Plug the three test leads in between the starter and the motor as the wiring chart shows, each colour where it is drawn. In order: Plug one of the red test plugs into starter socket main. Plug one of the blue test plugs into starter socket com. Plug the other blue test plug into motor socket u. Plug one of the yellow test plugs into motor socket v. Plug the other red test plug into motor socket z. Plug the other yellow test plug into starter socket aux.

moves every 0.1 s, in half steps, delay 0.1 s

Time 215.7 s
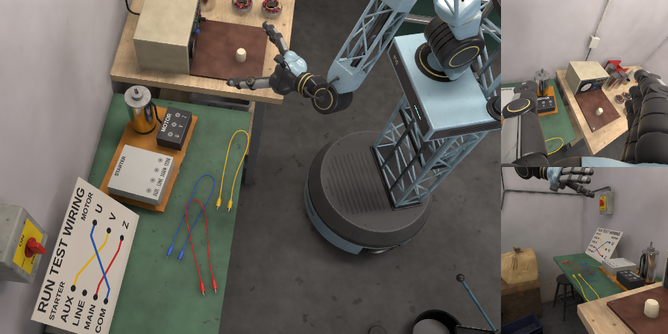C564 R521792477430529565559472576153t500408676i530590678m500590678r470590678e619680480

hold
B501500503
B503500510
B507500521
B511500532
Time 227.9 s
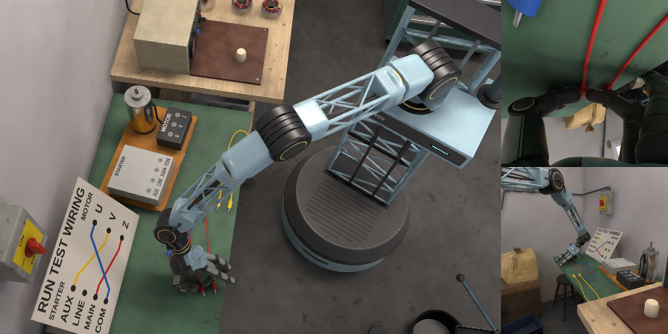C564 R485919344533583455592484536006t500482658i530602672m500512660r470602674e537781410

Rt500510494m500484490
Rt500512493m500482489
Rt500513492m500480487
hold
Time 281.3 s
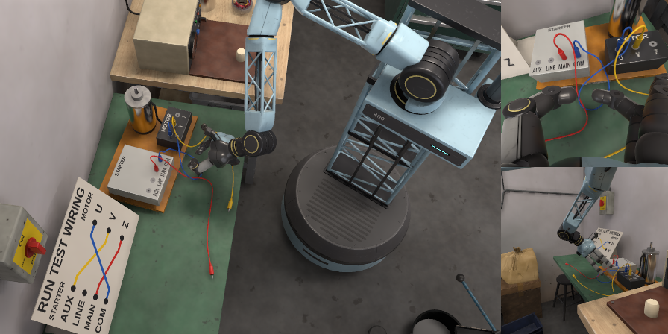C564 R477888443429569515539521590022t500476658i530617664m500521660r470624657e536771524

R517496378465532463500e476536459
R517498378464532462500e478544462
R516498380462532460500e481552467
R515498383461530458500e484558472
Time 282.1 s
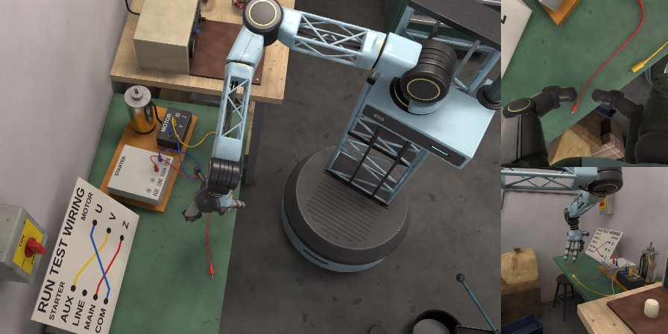C564 R486888393483598492586519547022t500476658i530617664m500521660r470624657e527792507

R513514394460524457500
R513526399462524455500
R513550409465522461500
R511574421472518468500e515614464
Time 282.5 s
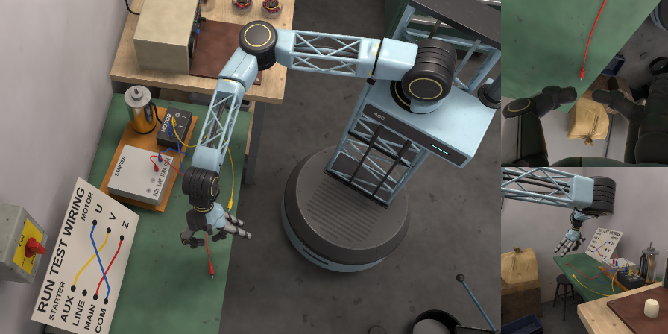C564 R490890370510594467596499527022t500476658i530617664m500521660r470624657e526811499

R507586448480512480500e518600472
R505586471488506489500e519578481
R501570490e514550489
R501556497497502499500e506522494
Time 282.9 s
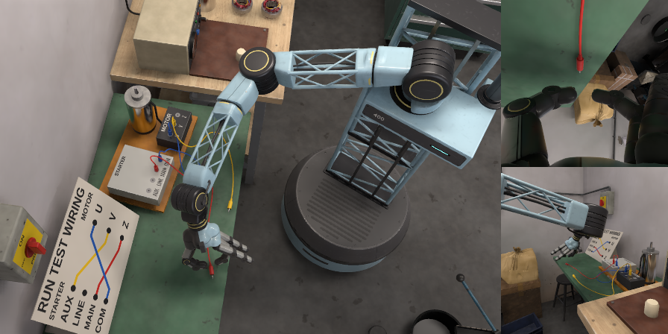C564 R492906357523585453597484519022t500476658i530617664m500521660r470624657e529830492

R500532500e501500502
hold
hold
hold
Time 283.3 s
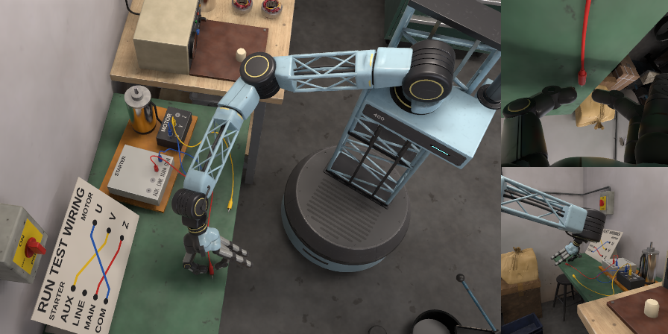C564 R492913357523584451597484518022t500476658i530617664m500521660r470624657e530833491

R496510505500502500500
R497520509
R497526507
R499524503e498496497
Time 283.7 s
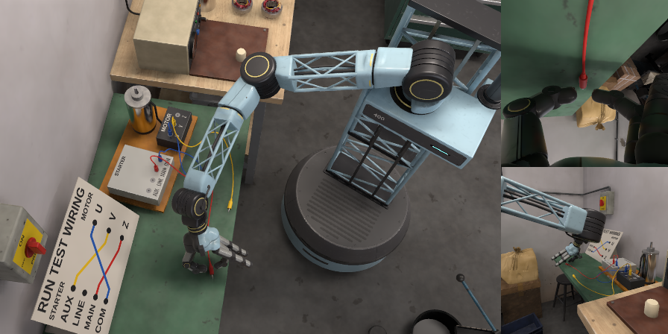C564 R492915358523584451597484518022t500476658i530617664m500521660r470624657e530834492

R500520500e494484494
R500514500e495484496
hold
hold
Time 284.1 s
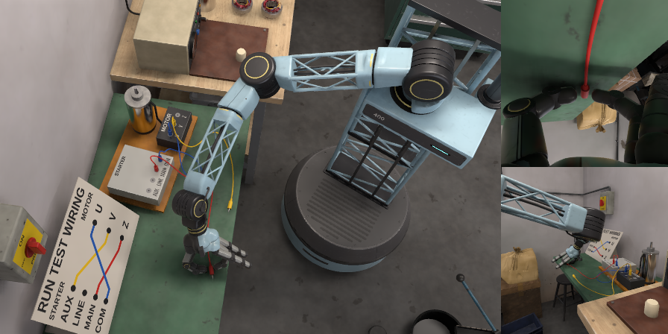C564 R491919358522584451597484518022t500476657i530617664m500521660r470624657e530832491

hold
Rt500503500i500508493m500497500
Rt500504500m500495500
hold
Rt500503500m500495500
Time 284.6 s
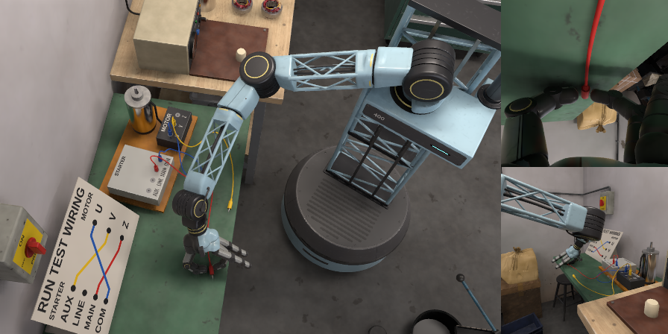C564 R491920358522584451597485518016t500479657i530621661m500518660r470624657e530832491

Rt500503501m500495500
Rm500495500
Rt500503500m500495500
Rt500504500m500500501
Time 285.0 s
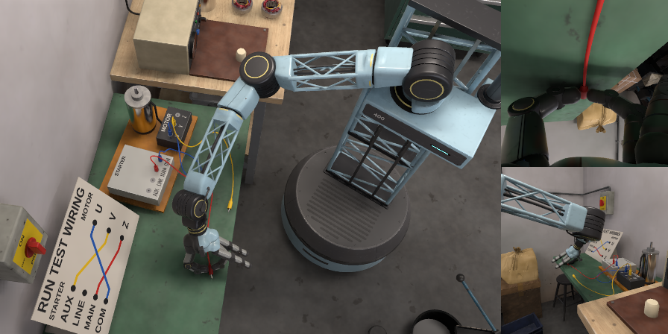C564 R491920358522584451597485518008t500482658i530622660m500513660r470624657e530832491

Rt500501499m500497498
Rt500502499i500501499m500494497r500496503
Rt500502498i500499501m500492496r500494505
Rt500503498i500498501r500493506
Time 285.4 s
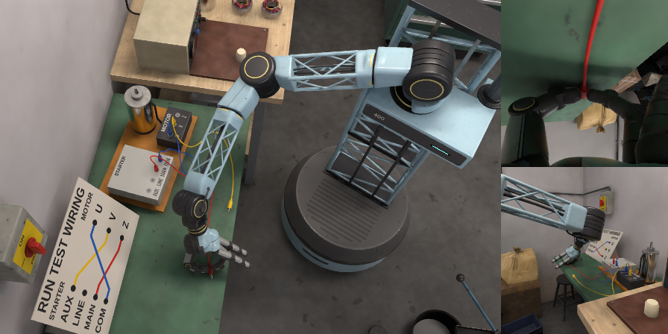C564 R492920358522584451597484518007t500483657i530621660m500513660r470622659e530832491

R500502500t500504498i500498501m500492496r500493505
Ri500498501m500491496r500494505
Rt500505498i500493505m500490495r500495504
Rr500496503
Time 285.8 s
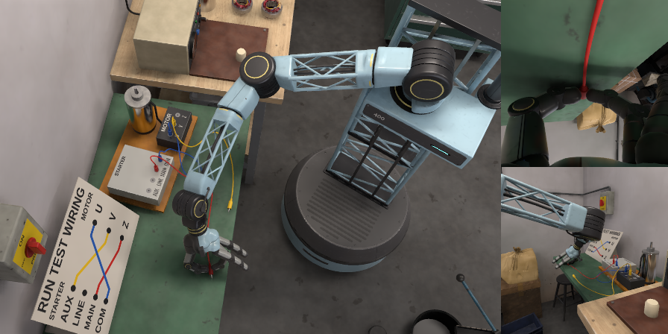C564 R492920358522584451597484518007t500483657i530618662m500513660r470615665e530832491

Rt500506497i500493505m500489494r500498501
Ri500495503m500488494r500499501
Rt500507497i500496503m500487493r500497502
Ri500496502
Rt500508496i500497502m500486492r500499500
